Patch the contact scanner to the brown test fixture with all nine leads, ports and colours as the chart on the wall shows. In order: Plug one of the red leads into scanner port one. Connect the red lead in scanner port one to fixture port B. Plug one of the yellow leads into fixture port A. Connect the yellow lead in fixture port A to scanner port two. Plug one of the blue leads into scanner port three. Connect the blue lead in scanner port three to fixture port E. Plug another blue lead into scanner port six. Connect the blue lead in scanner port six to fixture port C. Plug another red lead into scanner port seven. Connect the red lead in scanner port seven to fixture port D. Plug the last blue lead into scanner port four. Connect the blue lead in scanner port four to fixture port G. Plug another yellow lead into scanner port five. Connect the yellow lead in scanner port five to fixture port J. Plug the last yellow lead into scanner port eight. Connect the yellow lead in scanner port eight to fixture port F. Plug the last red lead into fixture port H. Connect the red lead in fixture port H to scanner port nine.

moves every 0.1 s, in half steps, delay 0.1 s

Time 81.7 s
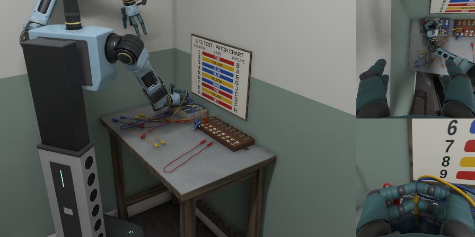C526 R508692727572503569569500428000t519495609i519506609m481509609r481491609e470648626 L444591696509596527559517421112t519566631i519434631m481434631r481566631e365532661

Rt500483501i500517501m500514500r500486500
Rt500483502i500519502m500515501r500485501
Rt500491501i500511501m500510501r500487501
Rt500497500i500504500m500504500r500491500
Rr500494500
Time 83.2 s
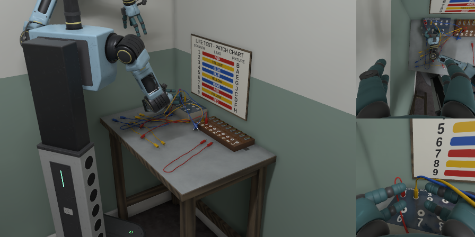C526 R496687716572504570570500428030t519477609i519523609m481523609r481475610e473653612 L444591696509596527559517421112t519566631i519434631m481434631r481566631e365532661

R443416445
R456418458r500501500e520498461
R471430471e533488488
R481448483e540480506
R490468491e535482514
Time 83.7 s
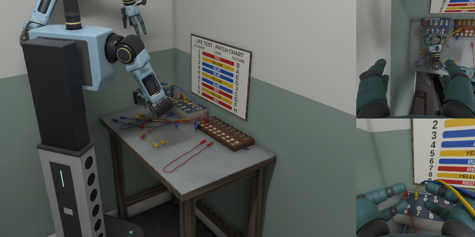C526 R487673707572504570570500428030t519477609i519523609m481523609r481477609e477654600 L444591696509596527559517421112t519566631i519434631m481434631r481566631e365532661

hold
hold
hold
R498496498
hold
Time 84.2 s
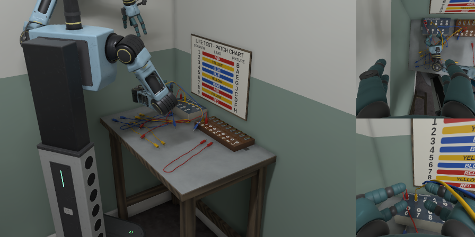C526 R486670706572503570570500428030t519477609i519523609m481523609r481477609e482651602 L444591696509596527559517421112t519566631i519434631m481434631r481566631e365532661

Ri500500501
hold
hold
hold
Ri500500499
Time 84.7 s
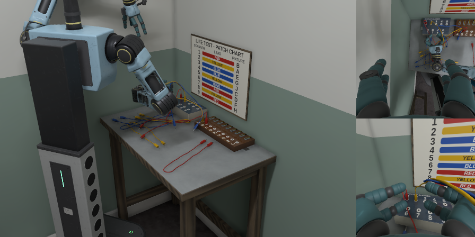C526 R486670706572503569569500428030t519477609i519523610m481523609r481477609e482651602 L444591696509596527559517421112t519566631i519434631m481434631r481566631e365532661

hold
R500498494
R501496488
R505494478502500502500
R508494470504500504500
R512492457506500506500
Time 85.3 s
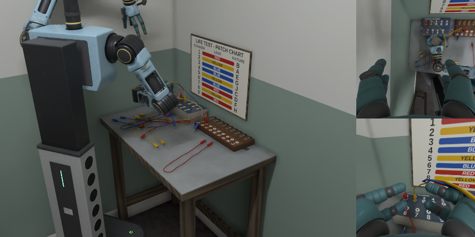C526 R487669704572503570570501428030t519477609i519523609m481523609r481477609e482651601 L444591696509596527559517421112t519566631i519434631m481434631r481566631e365532661

R515492449508500508500
R519494437508500510500
R523496431509500514500
R524502427509500518500
R524510429509500522500
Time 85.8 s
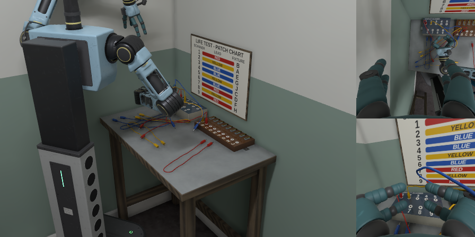C526 R491668693571505570570510429030t519477609i519523609m481523609r481477609e488648591 L444591696509596527559517421112t519566631i519434631m481434631r481566631e365532661

R523524437509502526500
R519536449510502530500
R514546465508504532500
R507554478508504532500
R503554488506506530500
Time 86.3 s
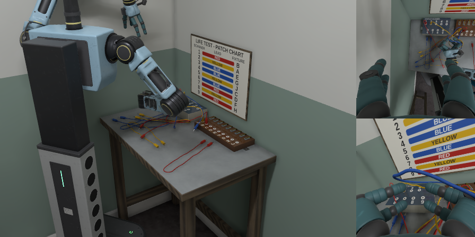C526 R495675682570514570565527430030t519477609i519523609m481523609r481477609e493643581 L444591696509596527559517421112t519566631i519434631m481434631r481566631e365532661

R500550494505504526500
R500540496503504520500
R498528498503502516500
R498516498501502510500
hold
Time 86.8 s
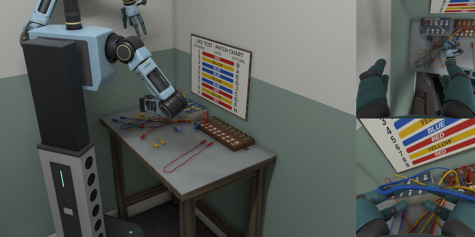C526 R496684681569523569558539429030t519477609i519523609m481523609r481477609e491645580 L444591696509596527559517421112t519566631i519434631m481434631r481566631e365532661

hold
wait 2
R498500498498500502500
R498500498496502508500
R498500498493502516500
R500502500489504525500
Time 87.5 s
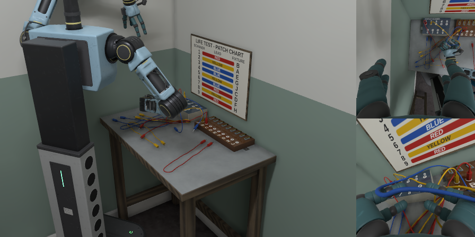C526 R496685681568525568557540428030t519477609i519523609m481523609r481477609e491645580 L444591696509596527559517421112t519566631i519434631m481434631r481566631e365532661

R500504500484506533500
R498504500478508541500
R498506500474508549500
R496510498471510556500
R496514498465510562500
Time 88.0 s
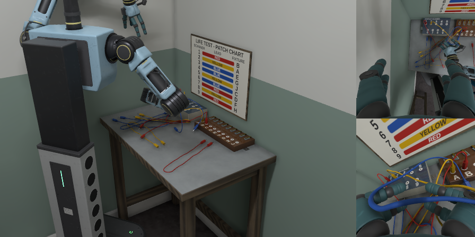C526 R496686681563548561544543421030t519477609i519523609m481523609r481477609e493643580 L444591696509596527559517421112t519566631i519434631m481434631r481566631e365532661

R494518500459512564500e536476544
R490520501453514568500e543466560
R486520499449516569500e536472568
R482514495447516567500
R476506493449518563500
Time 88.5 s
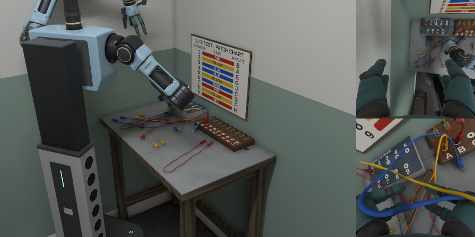C526 R495691680538585537518533407030t519477609i519523609m481523609r481477609e500638588 L444591696509596527559517421112t519566631i519434631m481434631r481566631e365532661

R469490490455520556500
R461474488462522548500e499498552
R459458484472524535500e510484542
R457448482479524525500e520472533
R459444480485522517500e519474523
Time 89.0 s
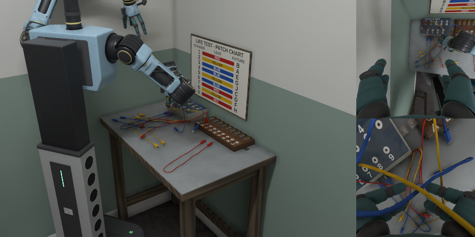C526 R488690678506600507497507400030t519477609i519523609m481523609r481477609e500637599 L444591696509596527559517421112t519566631i519434631m481434631r481566631e365532661

R461446482489520511500e517476517
R467456486490516507500m500502501e513482515
R471466487494512504500e511484511
R476476491e507490510
Ri500500501m500506501
